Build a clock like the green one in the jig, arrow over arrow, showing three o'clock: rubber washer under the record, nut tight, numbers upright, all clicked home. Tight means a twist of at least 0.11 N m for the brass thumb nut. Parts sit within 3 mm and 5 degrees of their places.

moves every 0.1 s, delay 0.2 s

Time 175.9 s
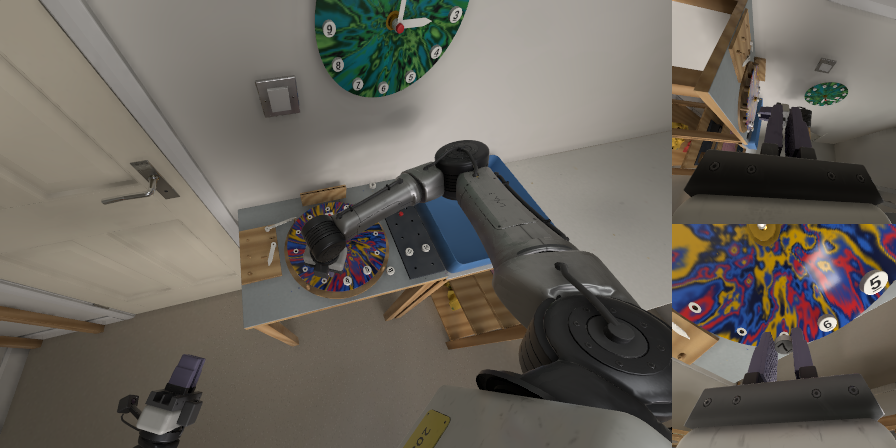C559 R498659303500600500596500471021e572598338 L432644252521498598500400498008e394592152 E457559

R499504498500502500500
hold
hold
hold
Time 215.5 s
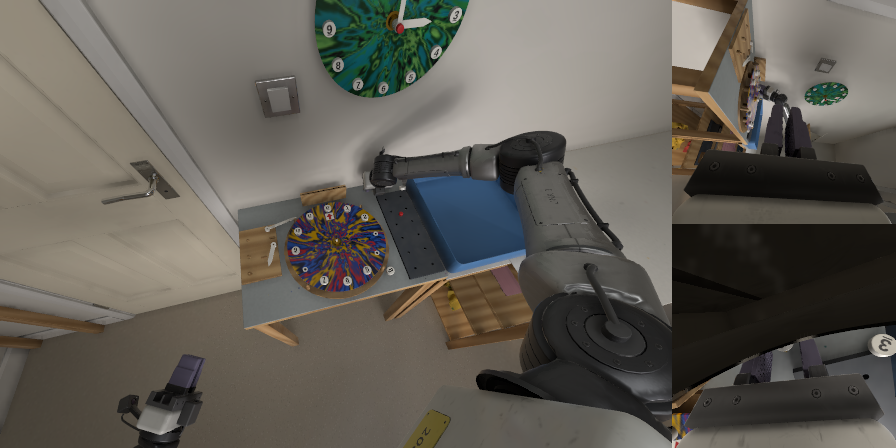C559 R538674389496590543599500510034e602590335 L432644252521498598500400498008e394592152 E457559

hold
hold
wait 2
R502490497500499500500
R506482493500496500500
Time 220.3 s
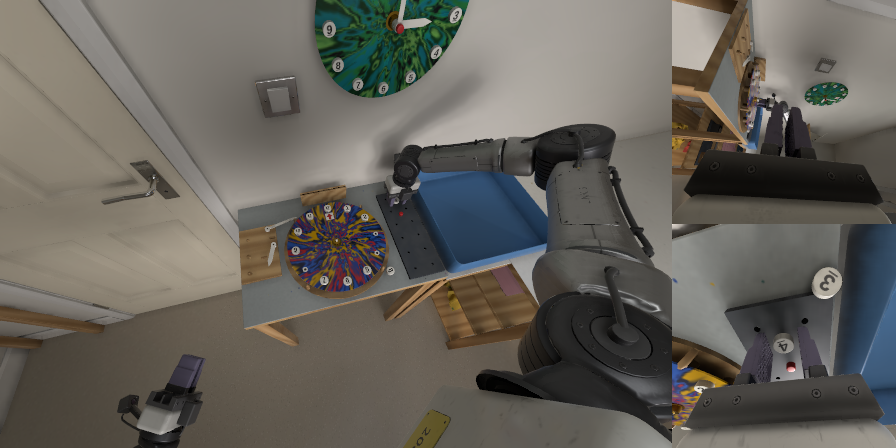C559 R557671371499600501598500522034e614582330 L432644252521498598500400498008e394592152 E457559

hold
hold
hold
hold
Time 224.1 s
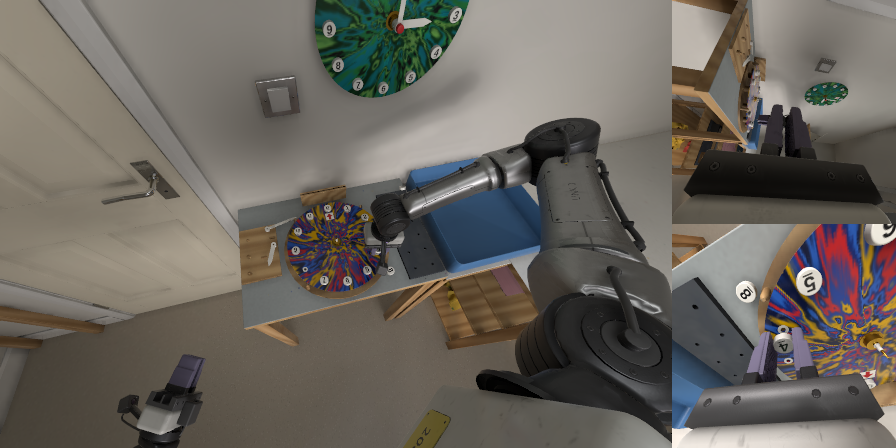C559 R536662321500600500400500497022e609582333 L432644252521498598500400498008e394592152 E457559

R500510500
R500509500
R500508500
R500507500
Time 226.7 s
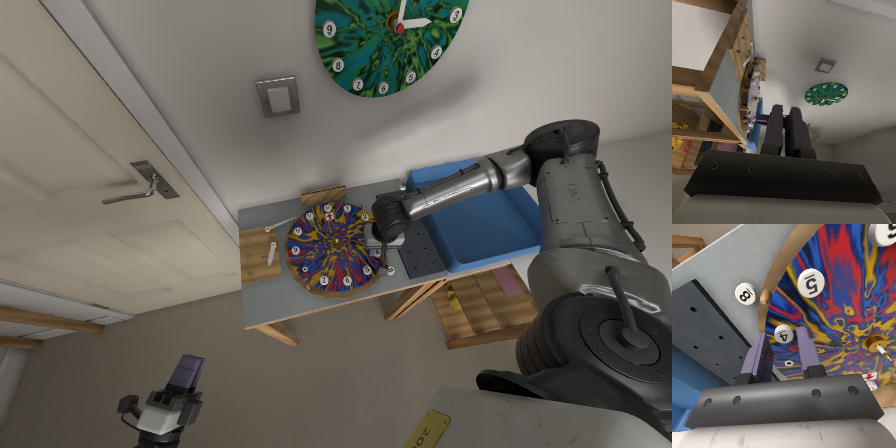C559 R536664321500600500400500497032e609582333 L432644252521498598500400498008e394592152 E457559

R508501519498526502500
R510501523498532502500
R511501526498535502500
R511501526498535503500
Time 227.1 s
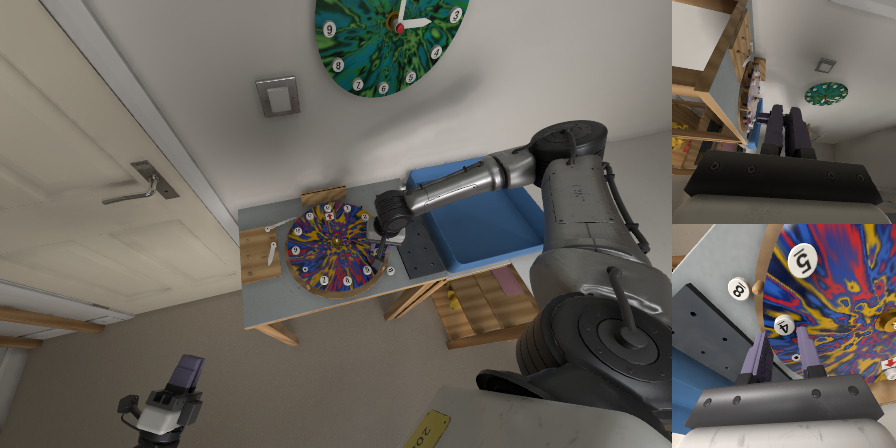C559 R538664326498600498402498519030e612582331 L432644252521498598500400498008e394592152 E457559

R510501526499535503500
R510501527500535503500
R510500527500535503500
R511501527500536504500
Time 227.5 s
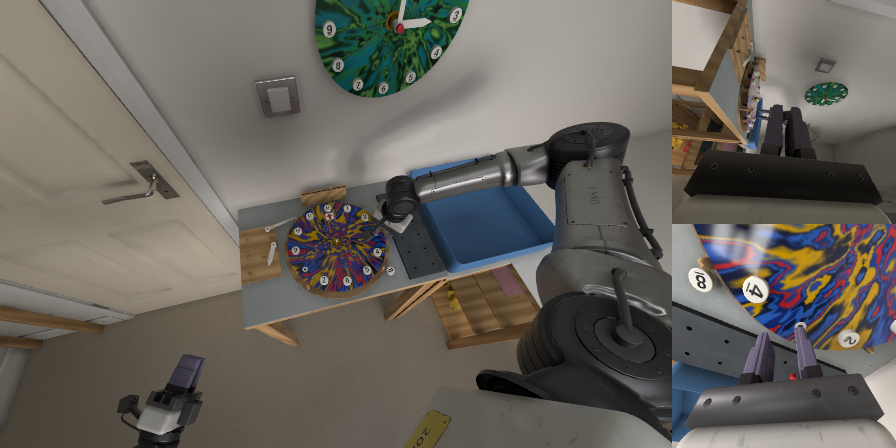C559 R542664337493600498424496565028e617580328 L432644252521498598500400498008e394592152 E457559

R511501527501536503500
R511501527501535503500
R510501527502535503500
R511501527502535503500e501496500
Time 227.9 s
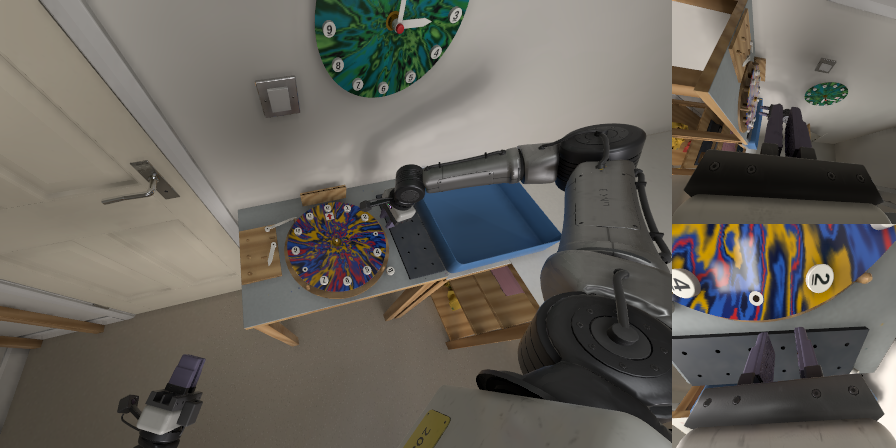C559 R547665348489599503468493594028e621579326 L432644252521498598500400498008e394592152 E457559

R511501527502536503500
R512500528503536502500
R512501527503535501500
R512501527503535502500
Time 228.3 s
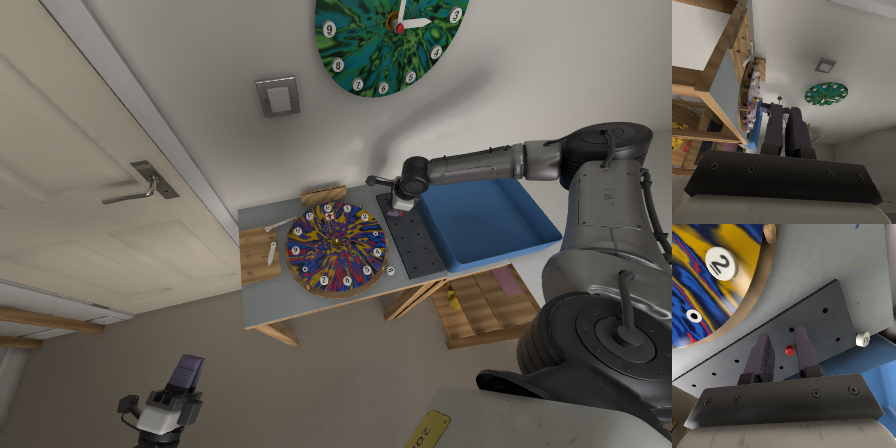C559 R551665360488599512520491598028e622578326 L432644252521498598500400498008e394592152 E457559

R512501527503536501500
R512501527503536501500
R512501526504535500500
R513500527504535500500
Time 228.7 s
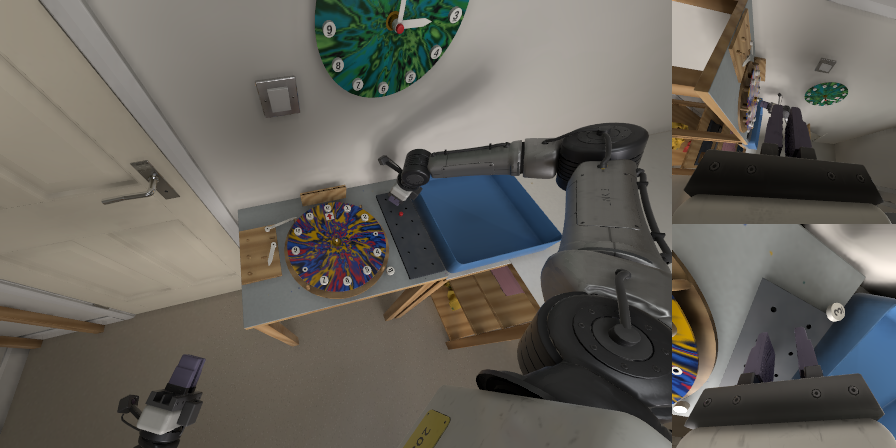C559 R557666372495598520566488574028e620579327 L432644252521498598500400498008e394592152 E457559

R513500526504536499500
R512501525503534499500
R510501521503528499500e487502507
R508501515502521499500
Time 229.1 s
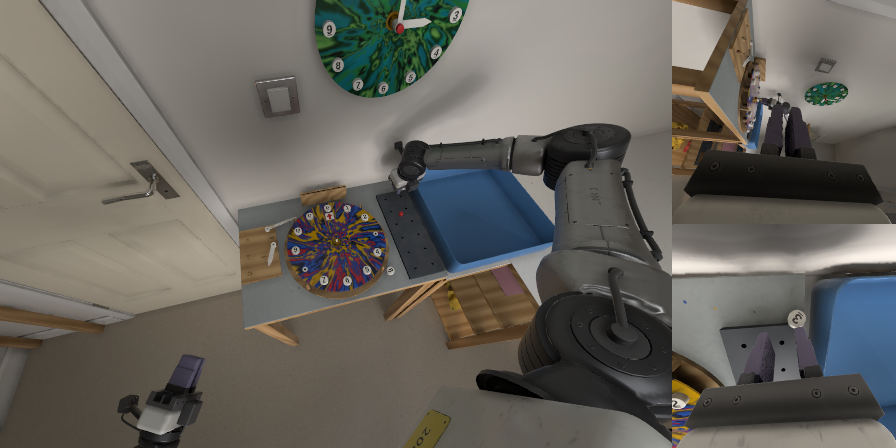C559 R562666383507597525594485531028e616581329 L432644252521498598500400498008e394592152 E457559

R504499508501512499500
hold
R500500500
hold
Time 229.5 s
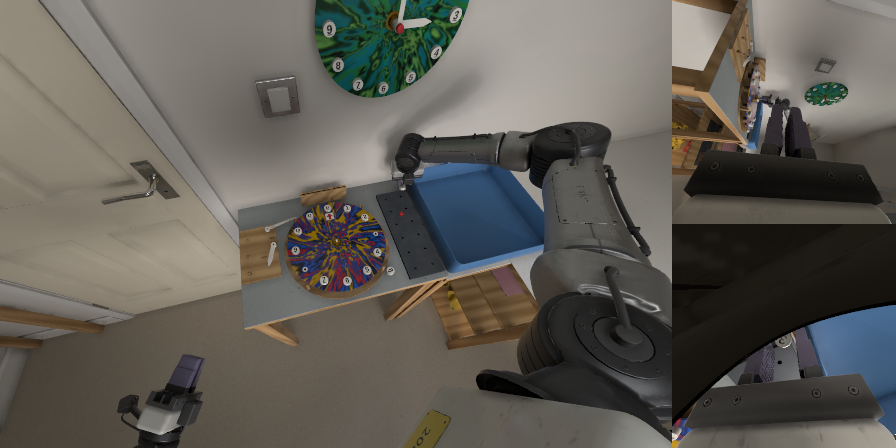C559 R565666390516596524599483499028e612582331 L432644252521498598500400498008e394592152 E457559

R500502500
R500508500499498501500
R500515500499497502500
R499517500499498501500
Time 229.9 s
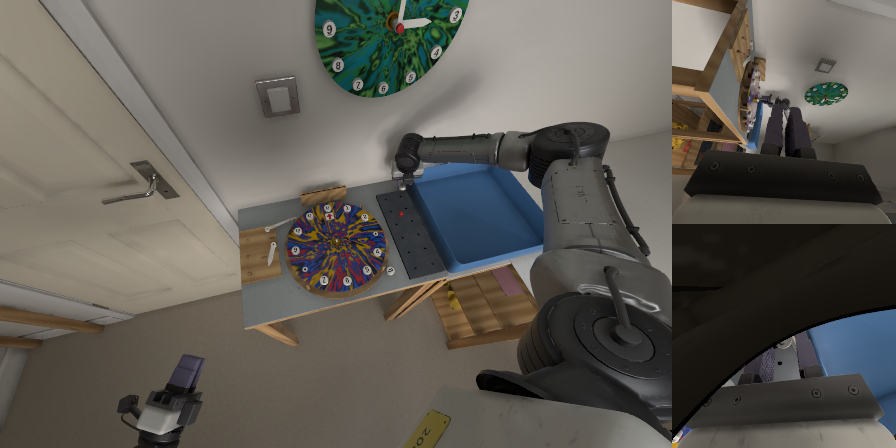C559 R565667390516596524599483499028e612582331 L432644252521498598500400498008e394592152 E457559

R499513499
R500507500
hold
R500500500
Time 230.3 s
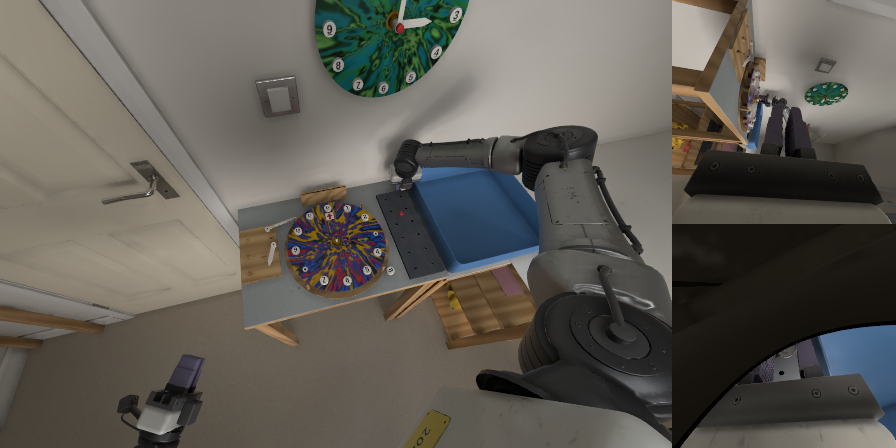C559 R565673389515596523599485502028e610585332 L432644252521498598500400498008e394592152 E457559

hold
hold
hold
R500500500500500500472
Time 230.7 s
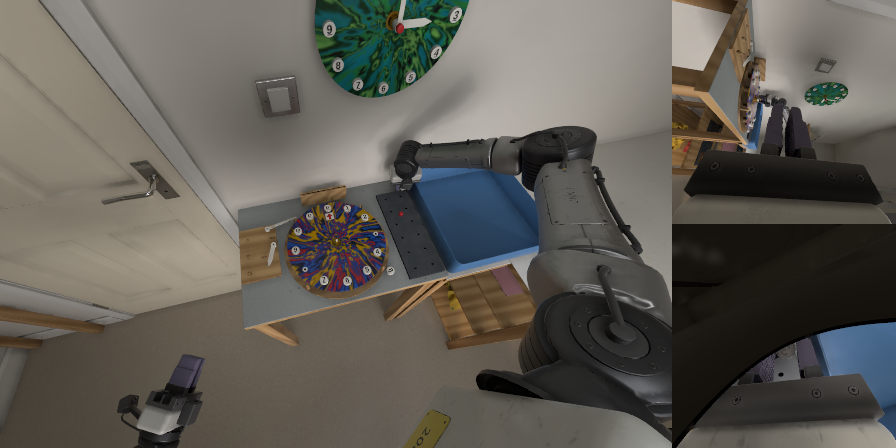C559 R565673390515596523599485502028e610585332 L432644252521498598500400498008e394592152 E457559

hold
hold
hold
hold
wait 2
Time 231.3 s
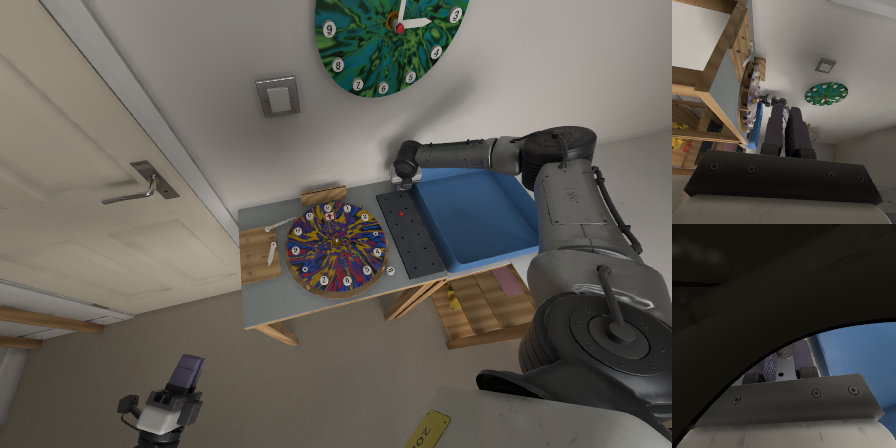C559 R565673389515596523599485502022e610585332 L432644252521498598500400498008e394592152 E457559

hold
R500489499
R500478495
R500476479
R499482463501501500500
R497490452
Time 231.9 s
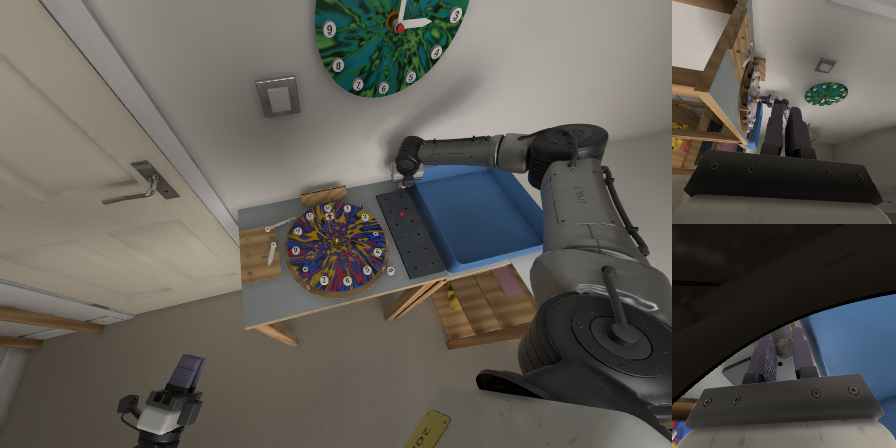C559 R565667388515596523599485501022e612583331 L432644252521498598500400498008e394592152 E457559

R497497448501501500500
R497500447501501499500
R497502447
R497504450500501500500
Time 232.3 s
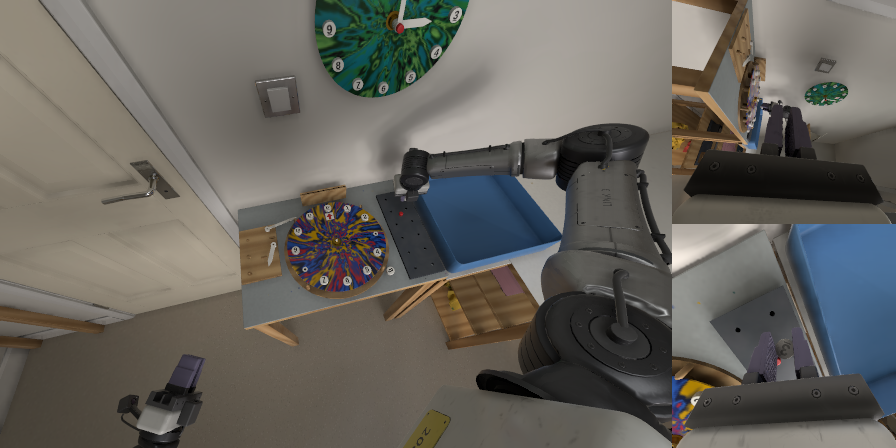C559 R564663368515596525599485500022e621579326 L432644252521498598500400498008e394592152 E457559

R498506456500501500500
R499510473
R500515490500501500500
R500515499
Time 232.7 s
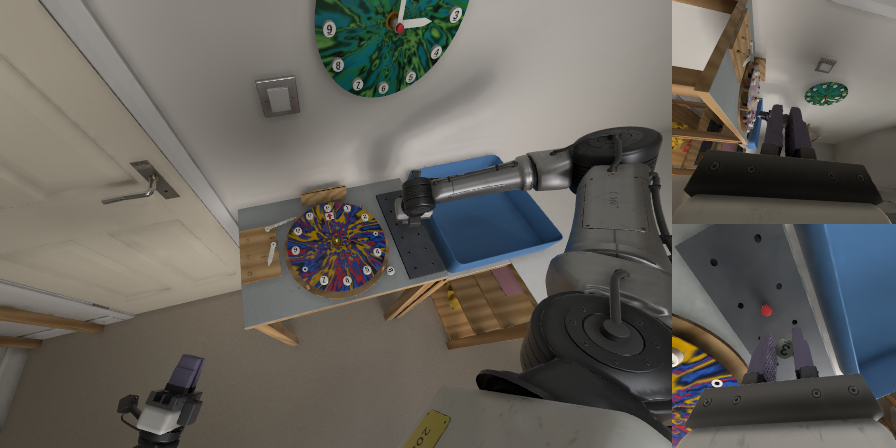C559 R563665348516595526599484499022e625579324 L432644252521498598500400498008e394592152 E457559

R500511501
R500506500
hold
hold
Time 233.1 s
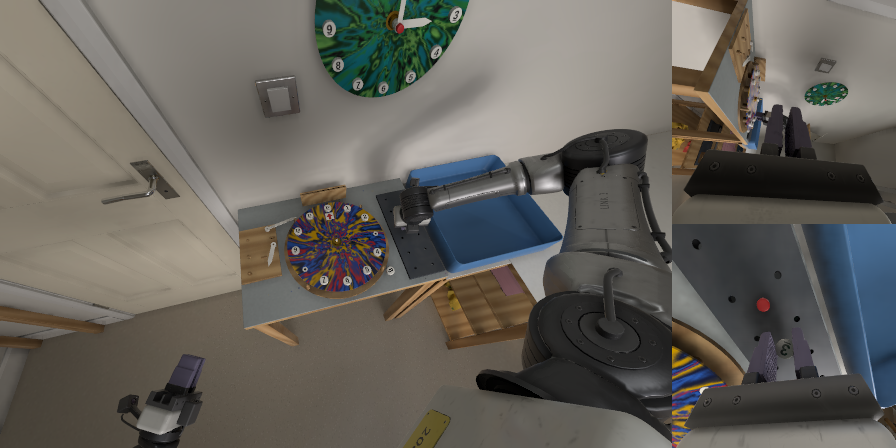C559 R563670347516595526599484498022e623581325 L432644252521498598500400498008e394592152 E457559

R500500500500500500512
hold
hold
hold
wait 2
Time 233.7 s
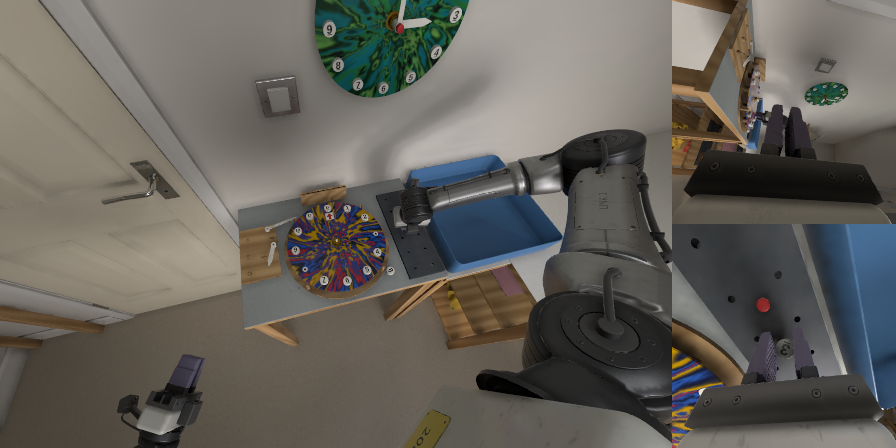C559 R563670347516595526599484498027e623581325 L432644252521498598500400498008e394592152 E457559

R500499500
R500490500500498500500
R500481501501495500500
R499484501501484501500
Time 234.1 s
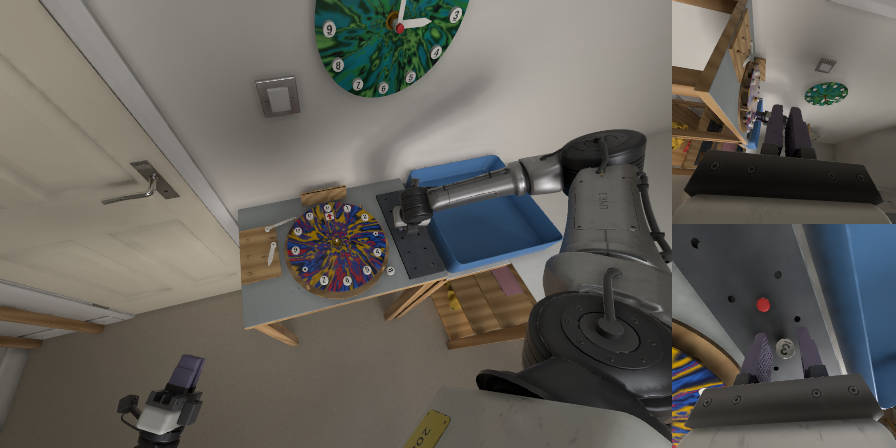C559 R563670347516595526599484498034e623581325 L432644252521498598500400498008e394592152 E457559

R498493501502472502500
R498499501502465503500
R498499501502464503500
R497499500501464504500
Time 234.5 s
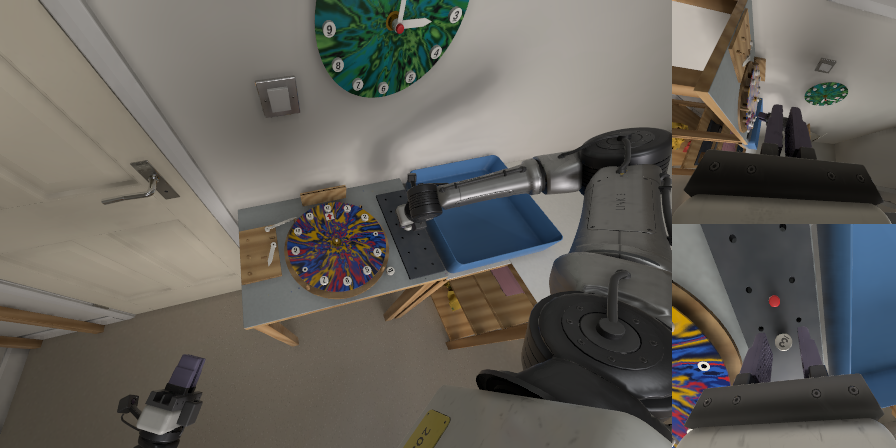C559 R562665347506595531595486526034e627578322 L432644252521498598500400498008e394592152 E457559

R497499499501464504500
R497499499501464504500
R497499499500464504500
R498499499499464504500
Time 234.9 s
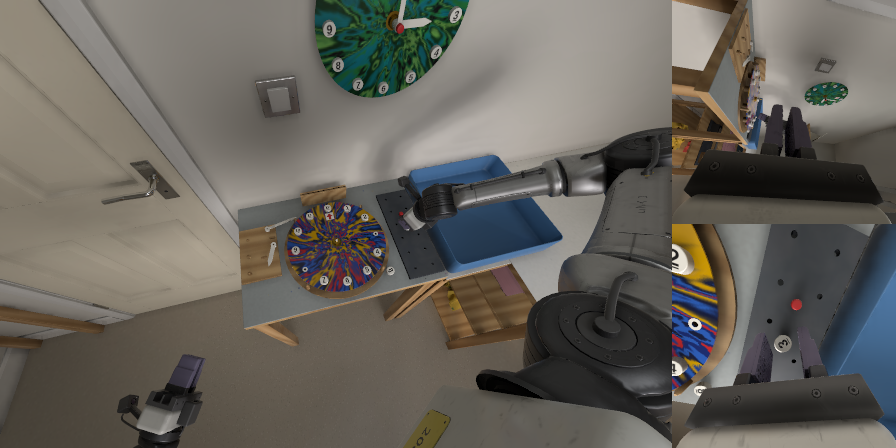C559 R561664347484594530570489571034e633574317 L432644252521498598500400498008e394592152 E457559

R498499498499464504500
R499499498499465503500
R499499497499466503500
R499499497498467503500
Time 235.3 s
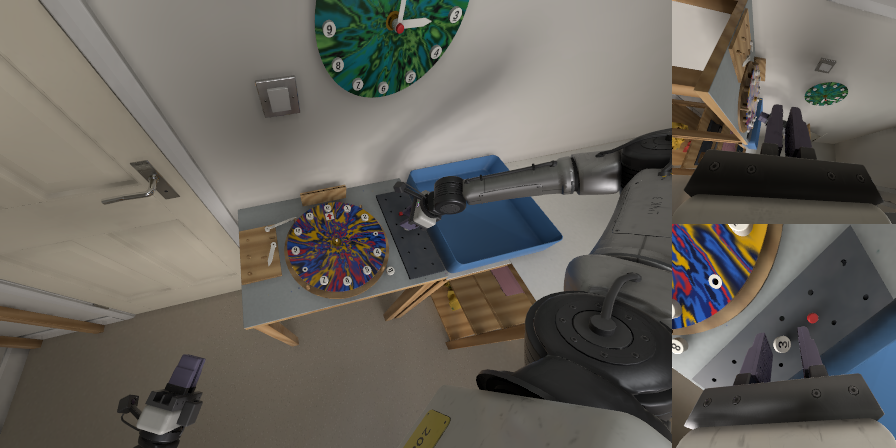C559 R560664347466593515525493597034e636571314 L432644252521498598500400498008e394592152 E457559

R499499497498467503500
R499500496497466502500
R500500496497465502500
R501499496497464502500
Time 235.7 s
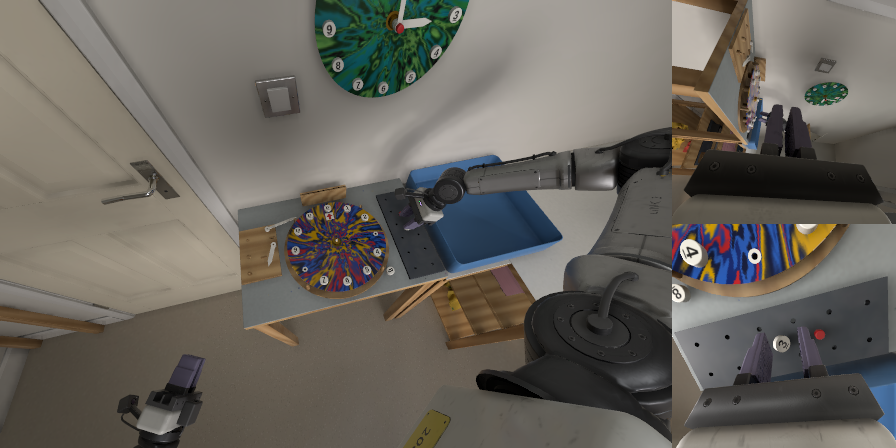C559 R560664345460591495478496597034e635571315 L432644252521498598500400498008e394592152 E457559

R501499496497463501500
R502500497496463501500
R502500498496464501500e483508514 Le500501500
R503500498496464500500
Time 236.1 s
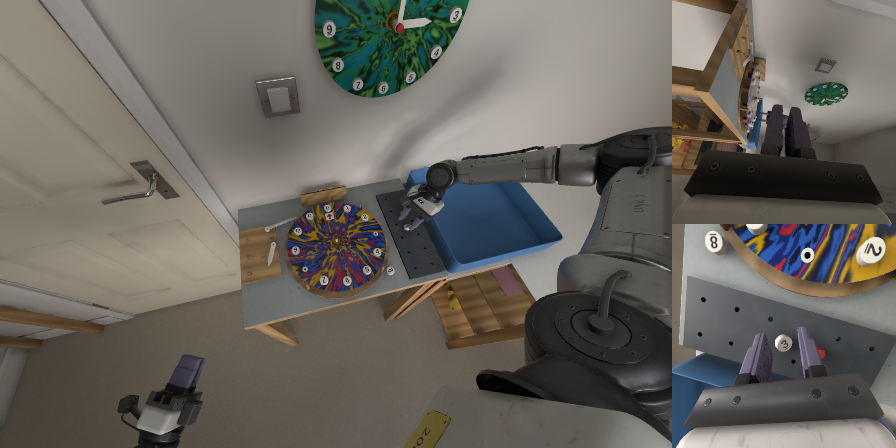C559 R560663344467590470432499573034e631575318 L432644252521498598500400498008e394592152 E457559

R503498498497462499500
R503500498496463498500
R504500499496464498500
R504500499497468498500
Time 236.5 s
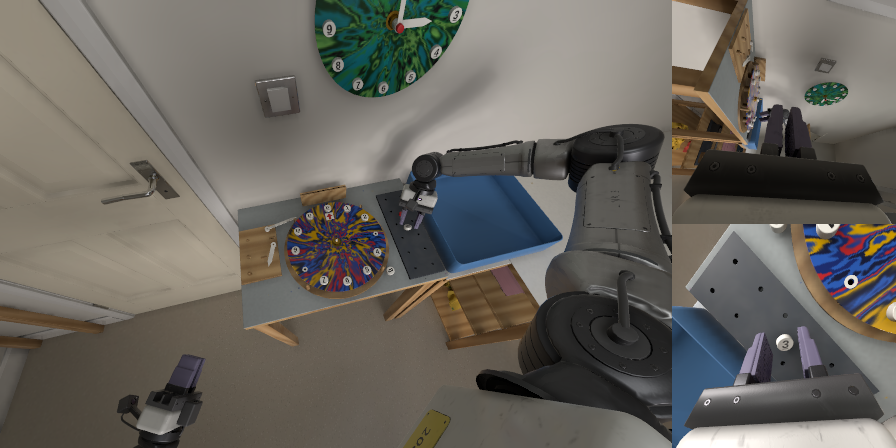C559 R562663343488588453404502529034e624578324 L432644252521498598500400498008e394592152 E457559

R503500500498475498500
R502500500499484499500
hold
hold
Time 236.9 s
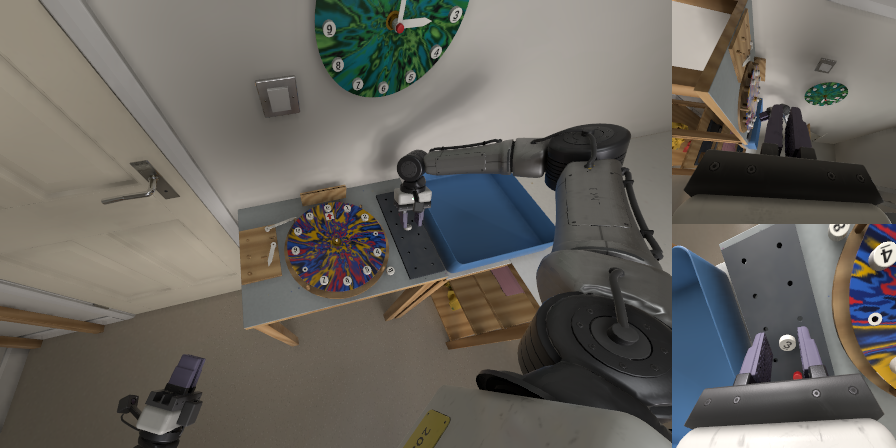C559 R563663343512585449401505486034e617581328 L432644252521498598500400498008e394592152 E457559

R500502500
R499509500500501501500
R499516500499501501500
R500517499499501501500
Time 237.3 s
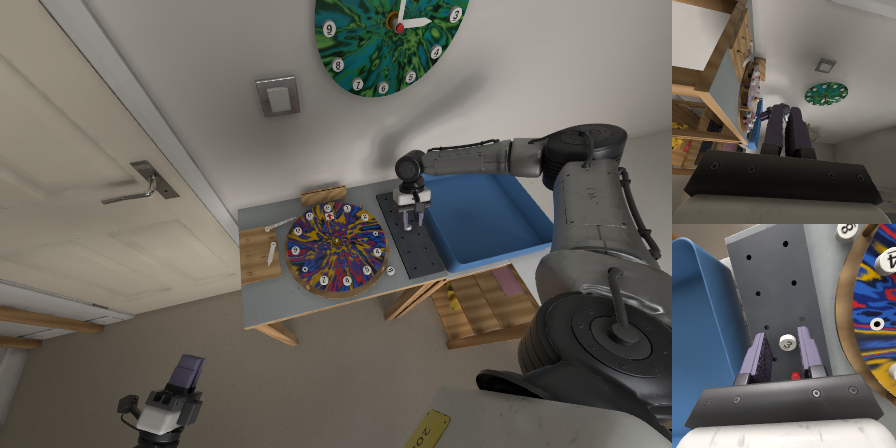C559 R563664343513586450401505484034e616581329 L432644252521498598500400498008e394592152 E457559

R501513500
R501507500
hold
hold
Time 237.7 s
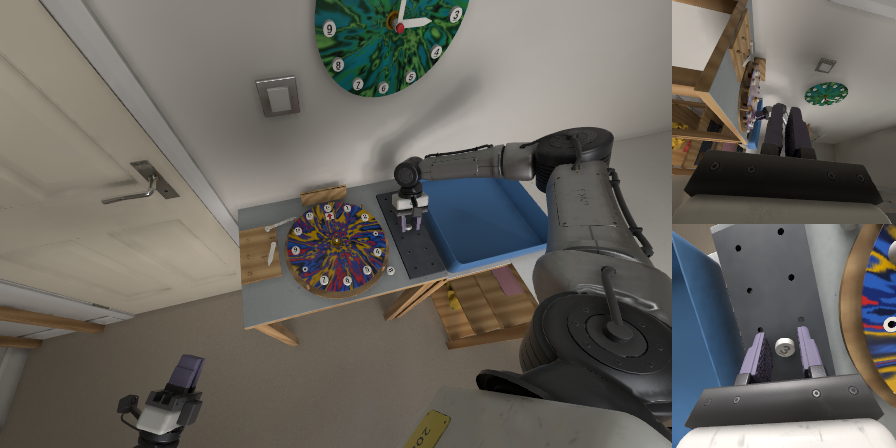C559 R563670343511585449401504485034e615584330 L432644252521498598500400498008e394592152 E457559

hold
R500500501500500500466
hold
hold
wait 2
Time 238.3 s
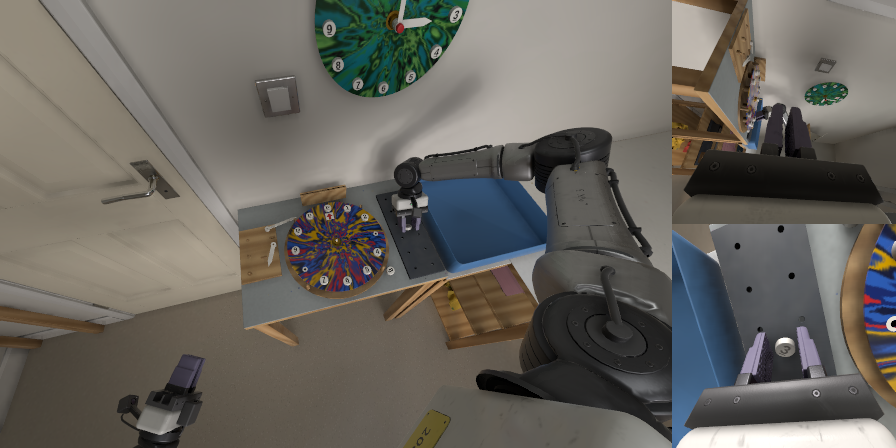C559 R563670343511585449401504485028e614584330 L432644252521498598500400498008e394592152 E457559

hold
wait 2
R497487499
R493476498501503500500
R490479499504515500500
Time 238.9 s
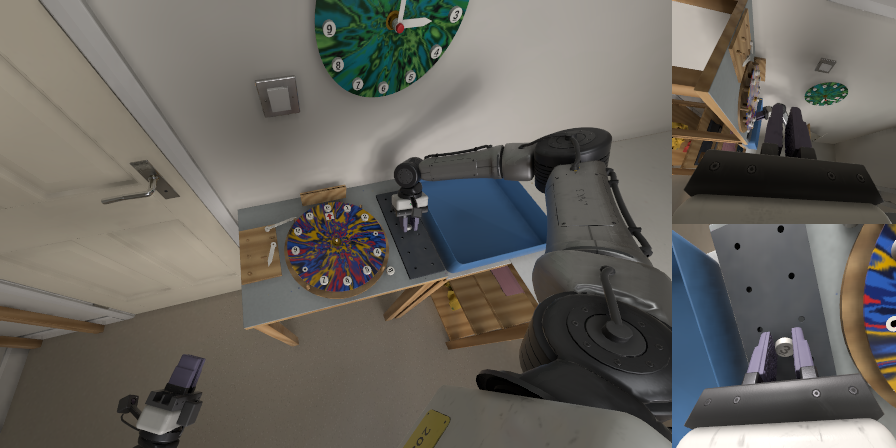C559 R563670343511585449401504485022e614584330 L432644252521498598500400498008e394592152 E457559

R488490499506529501500
R486496498508536500500
R484498498509537499500
R483500499508537498500
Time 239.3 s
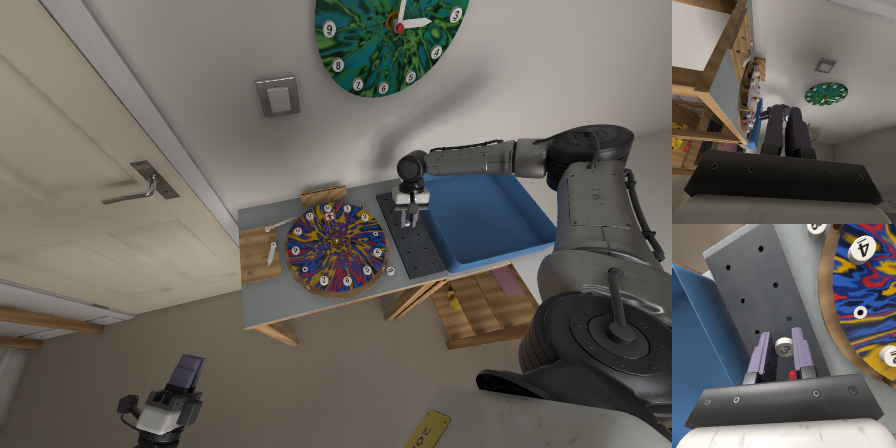C559 R559663342500588452400504506022e619581327 L432644252521498598500400498008e394592152 E457559

R483500498508537497500
R484500498507537495500
R484500499507537494500
R484500499506537494500
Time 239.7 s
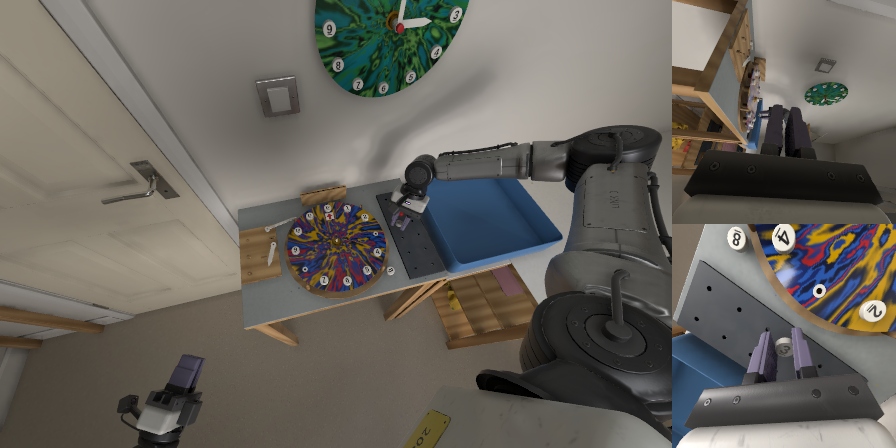C559 R552662342481593469418503557022e624578324 L432644252521498598500400498008e394592152 E457559

R484500499505537493500e494499505
R486500498503537492500
R486499499503538492500
R486500497502538492500
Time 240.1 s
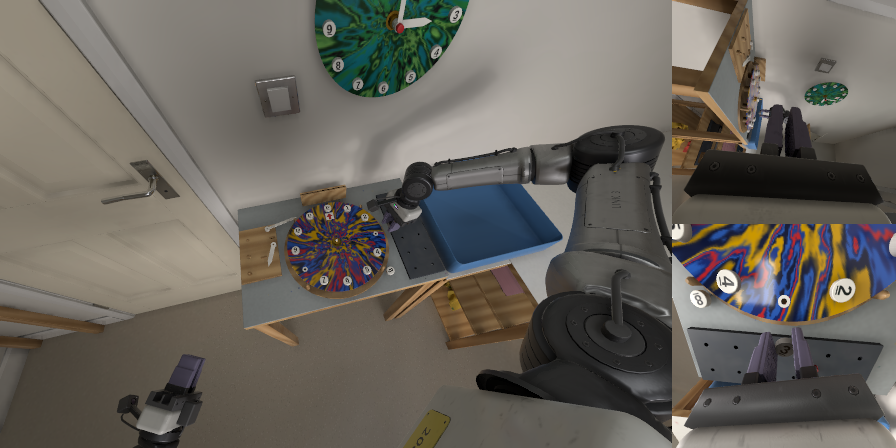C559 R546662341479597489459502591022e624578324 L432644252521498598500400498008e394592152 E457559

R486500497500537492500
R486500497499537491500
R487500497498536491500
R489500496498531493500
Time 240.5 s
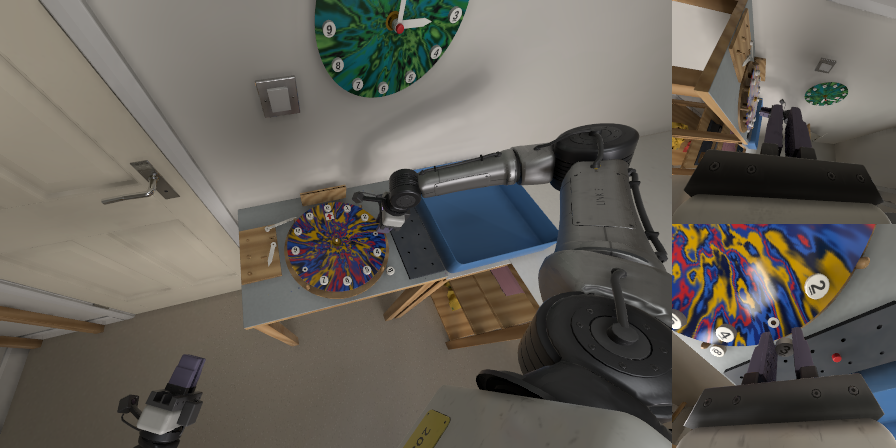C559 R540662340488599501513501599022e618580328 L432645252521498598500400498008e394592152 E457559

R492500497498524495500e486503507
R496500498498513497500e491499505
hold
R500500500500501500500
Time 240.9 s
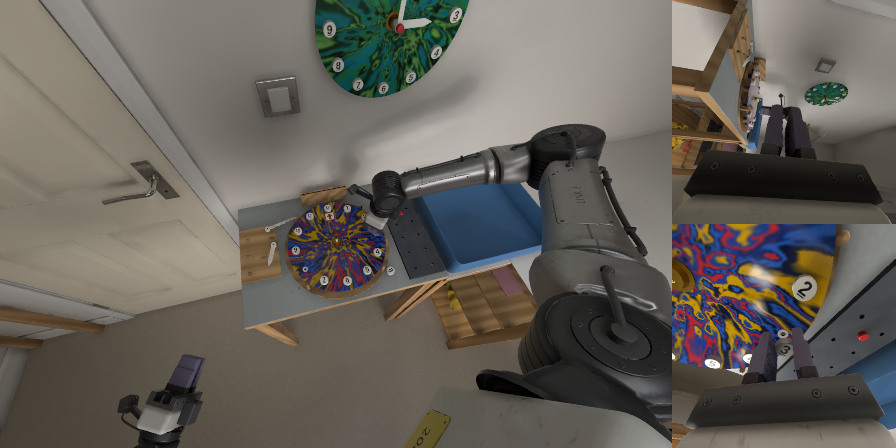C559 R535662339499600501555500584022e610583332 L432644252521498598500400498008e394592152 E457559

hold
hold
R500507501
R501513501
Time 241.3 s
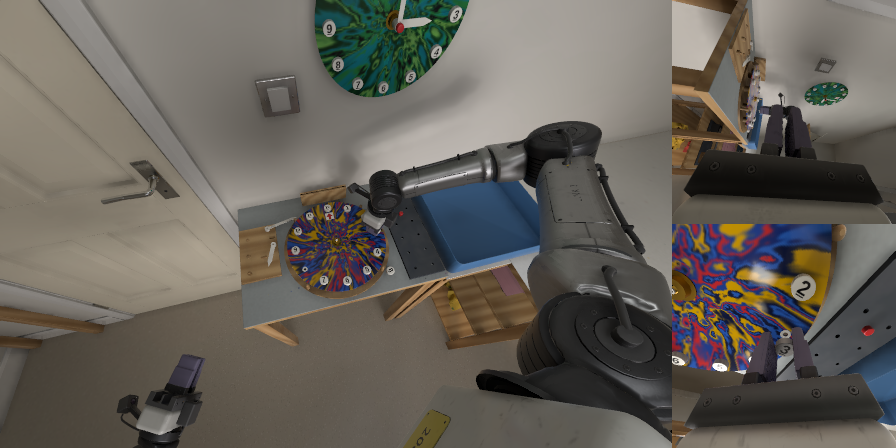C559 R534662338500600500558500581022e609583333 L432644252521498598500400498008e394592152 E457559

R500514500500501501500
R500510499
R500509500
R500508501
